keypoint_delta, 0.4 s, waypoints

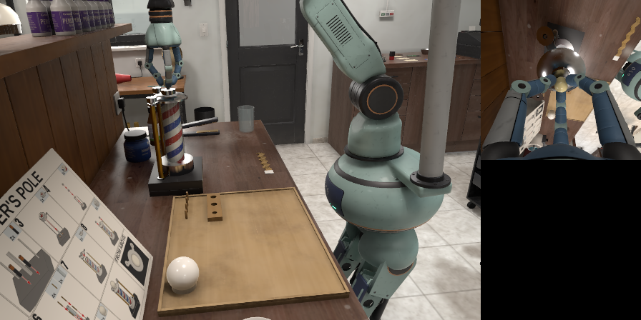R -206 184 1021, -1 100 0, 98 1 -19, 19, tips 0 -17 147, 15 9 147, -15 9 148. Base. Camera 494, -1 39 92, 100 3 0

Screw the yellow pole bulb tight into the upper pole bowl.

R500501500518499501481499499t500513494i487493492m514492491 B500500500
